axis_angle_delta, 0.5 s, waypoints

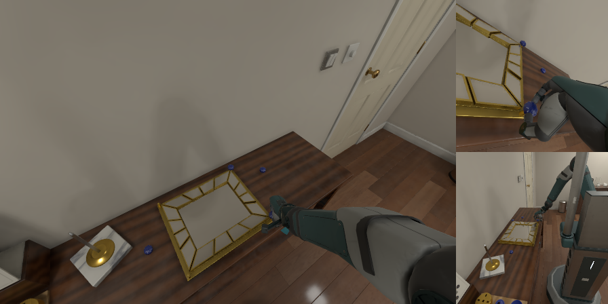R 299 414 841, 0 0 -100, 53 85 0, 14, tips 17 26 107, 17 66 108, 6 45 63. Base. Head 57 46. Camera -16 241 1514, 38 59 -72, 84 -54 0

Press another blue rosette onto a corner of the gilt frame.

position: 0.1 0.0 -1.2; rotation: -0.13 -0.82 -0.56 0.1; gripper: 0.0; thumb: 0.0 0.6 -0.3; index: 0.1 -0.8 -0.3; middle: 0.0 0.0 0.0
base: 0.0 0.0 0.0
head: -0.1 0.0
